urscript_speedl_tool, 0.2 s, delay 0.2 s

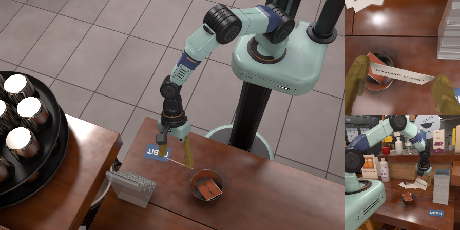R -22 983 421, 3 86 -50, -80 32 51, 83. Camera 1167, -3 87 50, 100 3 0

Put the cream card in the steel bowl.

speedl(in_tool([-0.095, -0.091, 0.136, 0.25, -0.29, 0.41]), a=5)
rq_move(56)
